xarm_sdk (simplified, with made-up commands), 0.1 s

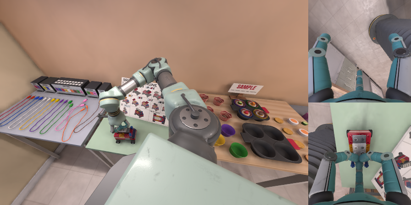R 395 -270 118, 0 0 -100, -7 -100 0, 0, tips 0 -10 130, 7 3 130, -7 3 129. L 269 408 379, 0 0 -100, 25 -97 0, 142, tips 0 82 147, 71 -41 147, -71 -41 147. Base. Head -62 45. Camera 63 -71 676, 33 -62 -71, -88 -47 0
right.set_servo_cartesian([394.9, -270.2, 118.3, -179.9, 0.0, -4.2])
right.set_gripper_position(1)
right.move_thumb(0.0, -9.7, 130.2)
right.move_index(6.7, 3.2, 129.9)
right.move_middle(-6.7, 2.7, 129.5)
left.set_servo_cartesian([269.1, 408.4, 379.0, -179.8, 0.0, 14.8])
left.set_gripper_position(850)
left.move_thumb(0.0, 82.0, 146.6)
left.move_index(71.1, -41.0, 146.5)
left.move_middle(-71.1, -41.0, 146.5)
base.move(0.0, 0.0, 0.0)
head.move(-62.0, 45.1)

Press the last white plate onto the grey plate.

right.set_servo_cartesian([395.1, -270.2, 114.2, -179.9, -0.1, -4.2])
right.set_gripper_position(44)
right.move_thumb(0.0, -12.1, 132.7)
right.move_index(10.5, 6.0, 133.2)
right.move_middle(-10.2, 5.6, 133.1)
left.set_servo_cartesian([269.0, 408.5, 378.9, -179.9, 0.0, 14.8])
base.move(-0.1, 0.0, 0.0)
